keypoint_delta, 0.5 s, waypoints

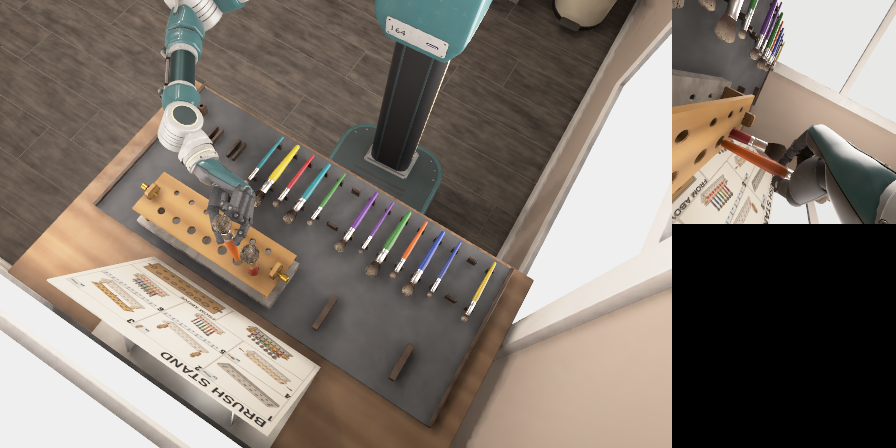R -140 888 333, -4 22 -97, 100 -5 -6, 6, tips 15 32 124, 16 60 125, 7 45 62, -10 43 55, -22 42 51. Base. Camera 1083, 5 92 38, 100 -6 0

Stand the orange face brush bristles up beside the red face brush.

R500507500506502500494502500t501508498i502491497m500500500r500500500l501499502 B500500500
